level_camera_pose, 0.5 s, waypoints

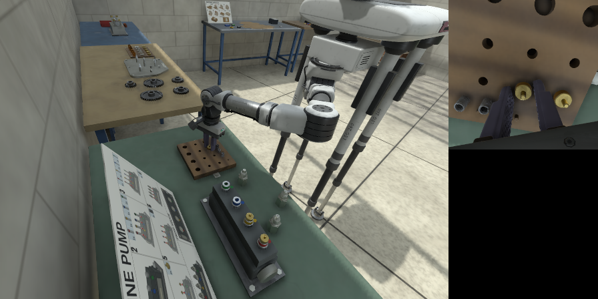R -18 559 693, 0 100 -1, -80 0 59, 26. Base. Camera 596, 5 64 77, 100 -8 0
R496640423500600499420500559026 B500500500

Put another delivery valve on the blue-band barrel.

R496637423500600500420501559009
